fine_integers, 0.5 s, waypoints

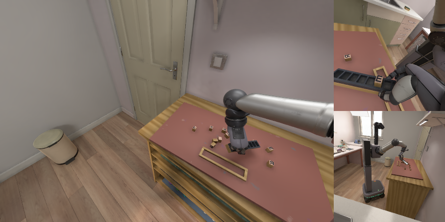R 397 -279 970, 24 -29 -93, -96 7 -27, 16, tips 11 19 104, 14 59 105, 5 38 52, -8 36 47. Base. Head 0 40. Camera 136 -2 1374, 76 0 -64, 0 -100 0
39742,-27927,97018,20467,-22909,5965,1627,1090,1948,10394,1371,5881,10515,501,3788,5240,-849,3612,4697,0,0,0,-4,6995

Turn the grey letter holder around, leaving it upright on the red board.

40992,-28533,96120,13165,-29458,10896,102,1580,3713,9935,1539,4186,10013,501,3791,5232,-846,3537,4709,-3,-1,0,12,6997
